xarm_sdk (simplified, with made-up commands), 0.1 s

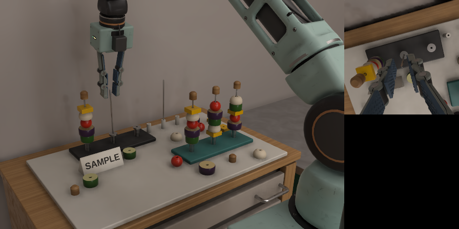R 693 81 189, 18 1 -98, 6 -100 0, 23. Base. Camera -242 476 517, 78 -50 -37, -54 -84 0
arm.set_servo_cartesian([692.9, 81.3, 188.5, 180.0, -10.4, 3.5])
arm.set_gripper_position(143)
base.move(0.0, 0.0, 0.0)

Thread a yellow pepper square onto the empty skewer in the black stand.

arm.set_servo_cartesian([692.6, 77.3, 205.5, 180.0, -10.5, 3.5])
arm.set_gripper_position(279)
base.move(-0.2, -0.2, 0.0)
